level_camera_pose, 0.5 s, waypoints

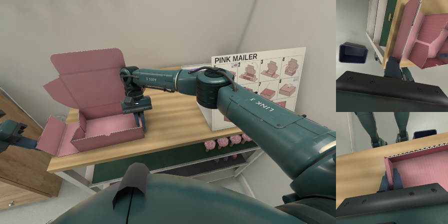R -110 447 334, 12 88 -45, -97 1 -25, 8. L -453 427 231, 43 89 13, 86 -45 24, 0. Base. Head -11 47. Camera 1342, 0 73 68, 100 0 0
R472612334512588455403501475008 L387607308543589513586455524000 B500500500 E500500

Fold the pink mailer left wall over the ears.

R472612333513588455403501474000 L392601309544589513586455523000
